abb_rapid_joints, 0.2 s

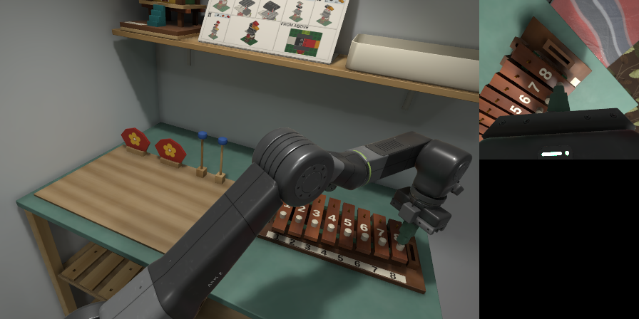R joints 37 57 31 1 92 5, 573 -465 104, 0 0 -100, -68 -74 0, 0. Torso joints 264. Base. Camera -80 -255 606, 80 30 -51, 40 -91 9
MoveAbsJ [37.4,56.6,31.5,0.5,92.1,5.1], vmax, fine, tool0;
g_MoveTo 0.0;
Set_torso [263.6];
Set_base [0.0,0.0,0.0];

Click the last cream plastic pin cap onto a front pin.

MoveAbsJ [35.6,53.5,34.3,0.8,92.6,3.9], vmax, fine, tool0;
g_MoveTo 25.0;
